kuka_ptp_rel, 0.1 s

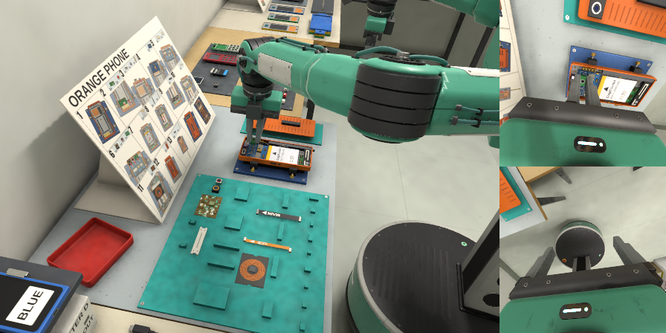R joints 92 36 -79 124 97 -99 88, 439 -105 959, 0 0 -100, 0 -100 0, 110. L joints 103 40 -113 90 100 -75 -34, 646 244 857, 0 -1 -100, -99 -16 0, 10. Torso joints 536. Base. Camera 423 982 1406, 23 -73 -64, -94 -34 6

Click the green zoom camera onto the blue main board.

L: PTP_REL {A1 -0.32, A2 0.03, A3 -0.08, A4 0.16, A5 -0.51, A6 0.37, A7 0.00}
L: GRIP(0.0)
